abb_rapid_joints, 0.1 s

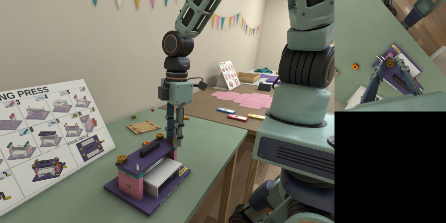R joints -73 26 -50 133 37 35 114, 333 164 925, 0 1 -100, -87 50 1, 36. Torso joints 385. Base. Camera 43 638 1203, 53 -79 -33, -83 -56 3
MoveAbsJ [-72.5,25.8,-50.2,133.0,36.7,35.3,113.9], vmax, fine, tool0;
g_MoveTo 36.5;
Set_torso [385.4];
Set_base [0.0,0.0,0.0];

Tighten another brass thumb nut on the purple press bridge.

MoveAbsJ [-71.4,25.3,-48.9,132.9,35.4,35.0,109.5], vmax, fine, tool0;
g_MoveTo 0.9;
Set_base [0.0,0.1,0.0];
